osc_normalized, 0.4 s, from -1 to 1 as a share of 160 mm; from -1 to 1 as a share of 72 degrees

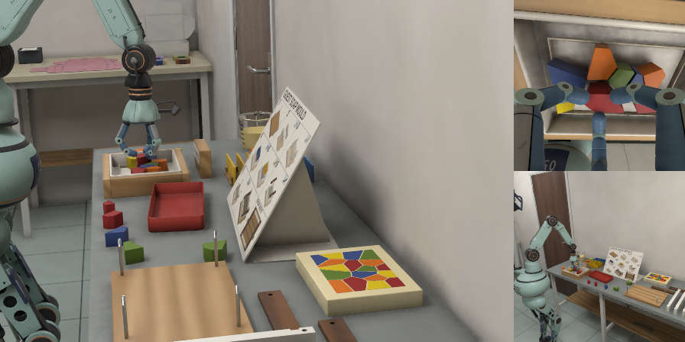R 364 -166 61, -3 -3 -100, -48 -88 4, 29, tips 0 -22 132, 20 11 133, -19 11 133. Base. Camera 185 -2310 586, 21 94 -26, 97 -23 -3

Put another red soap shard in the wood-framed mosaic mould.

[0.025, 0.002, -0.056, 0.000, 0.000, 0.000, 0.74, 0.000, 0.000, 0.000, 0.000, 0.000, 0.000, 0.000, 0.000, 0.000, 0.000, 0.000, 0.000]
